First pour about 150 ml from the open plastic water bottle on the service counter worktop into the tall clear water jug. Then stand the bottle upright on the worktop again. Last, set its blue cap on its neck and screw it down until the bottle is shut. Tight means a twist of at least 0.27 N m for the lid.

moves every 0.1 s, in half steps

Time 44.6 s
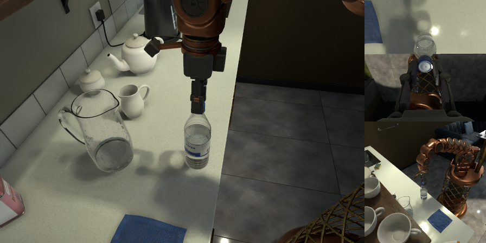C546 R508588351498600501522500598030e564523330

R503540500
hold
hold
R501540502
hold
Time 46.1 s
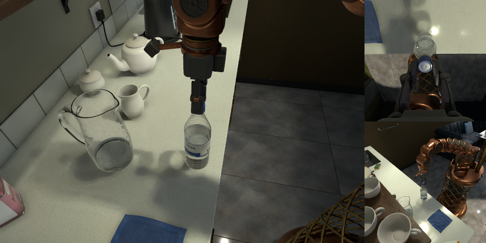C546 R508588350498600501521500598030e564523330

hold
hold
hold
hold
hold
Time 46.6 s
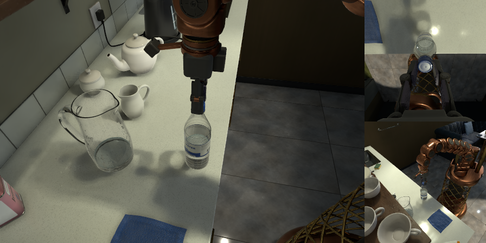C546 R508588350498600501521500598030e564523330

hold
hold
hold
hold
hold
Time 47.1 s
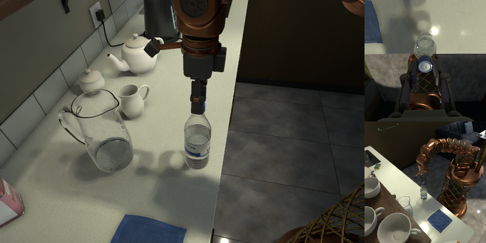C546 R508588350498600501521500598030e564523330

hold
hold
hold
hold
hold
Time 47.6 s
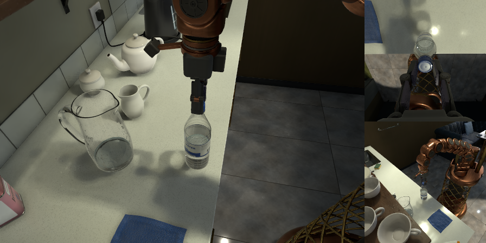C546 R508588350498600501521500598030e564523330

hold
hold
hold
hold
hold
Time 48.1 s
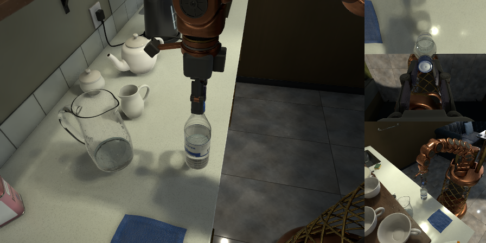C546 R508588350498600501521500598030e564523330

hold
hold
hold
hold
hold
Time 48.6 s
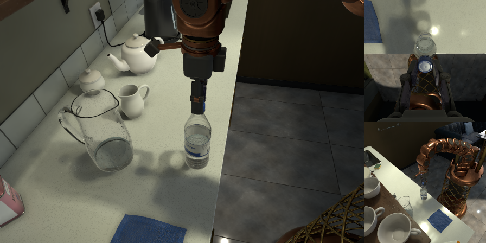C546 R508588350498600501521499598030e564523330

hold
hold
hold
hold
hold
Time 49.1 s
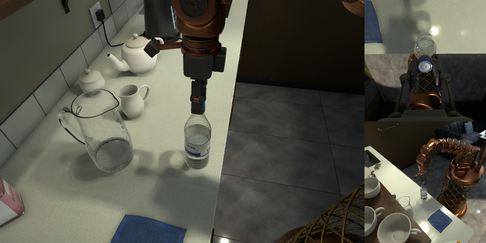C546 R508588350498600501521499598030e564523330

hold
hold
hold
hold
hold
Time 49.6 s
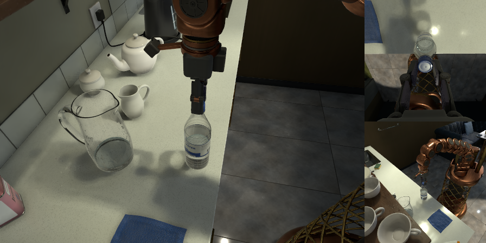C546 R508588350498600501521499598030e564523330

hold
hold
hold
hold
hold
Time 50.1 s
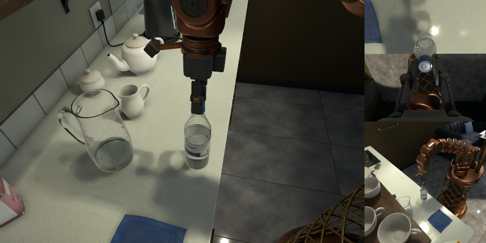C546 R508588350498600501521499598030e564523330

hold
hold
hold
hold
hold
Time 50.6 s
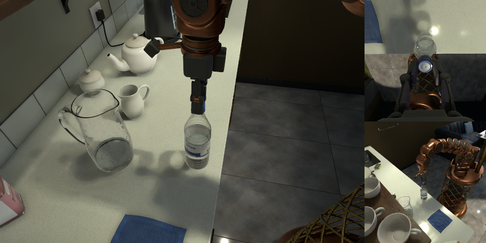C546 R508588350498600501521499598030e564523330

hold
hold
hold
hold
hold
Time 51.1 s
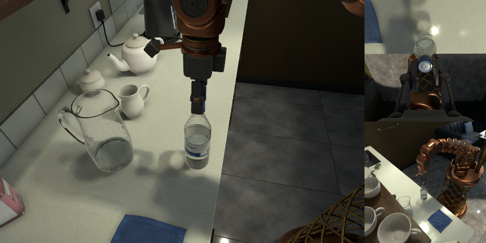C546 R508588350498600501521499598030e564523330

hold
hold
hold
hold
hold
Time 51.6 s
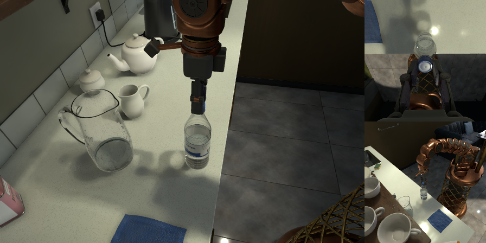C546 R508588350498600501521499598030e564523330

R501530502
R501520502
R501510502
R500504500498500497512
R502502499
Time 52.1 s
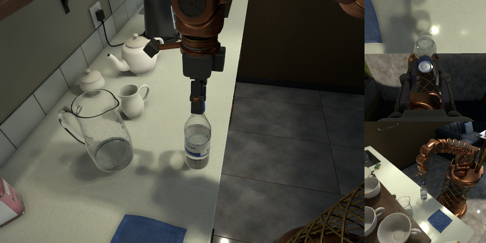C546 R508589351499600500522500598033e563523330

R500498500
hold
R498500501500494500500
R500500500500468500500
R500500500500438500500
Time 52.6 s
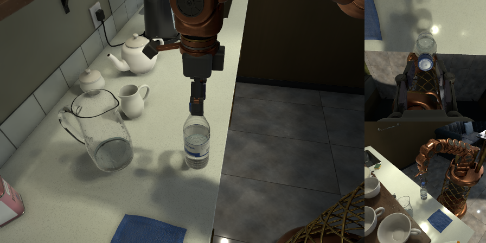C546 R508588350500600500512500599042e562523330

R498502501500412500500
R500502500500396500500
R500502500500390500500
R500500500500390500500
R497502500500390500500
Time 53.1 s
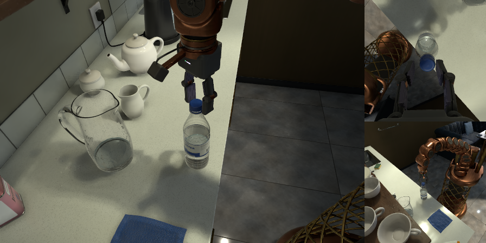C546 R508588350500600500428500570042e563520332

R500502500500390500500
R501500502500388500500
R500500500497390500500
R500502500499396498500
R500502500500408500500
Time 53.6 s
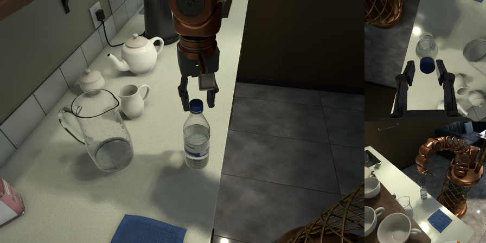C546 R508589351500600500403500477042e563519334

R502500499500442500500
hold
hold
R500500500500500500460
R500500500500500500460
